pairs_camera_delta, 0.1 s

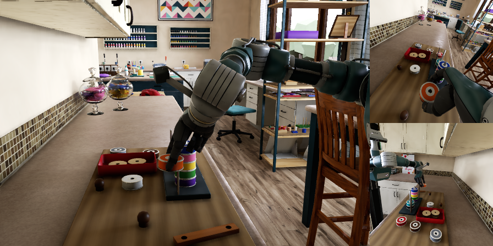R -29 79 691, -41 89 22, 5 -22 97, 49, tips 15 14 124, 23 78 125, 7 78 125, -10 42 56, -22 42 51. Base. Camera 366, 0 -98 -22

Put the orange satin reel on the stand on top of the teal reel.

position x=+2 y=-47 z=+22 rotation rx=+0.0 ry=-1.5 rz=-0.4 grip=-15 thumb thumb_x=+1 thumb_y=+12 thumb_z=-1 index index_x=-1 index_y=-5 index_z=-1 middle middle_x=+0 middle_y=-7 middle_z=-1 ring ring_x=+0 ring_y=-1 ring_z=+1 little little_x=+1 little_y=+0 little_z=+0 | base forward=+0 left=+0 turn_left=+0.0
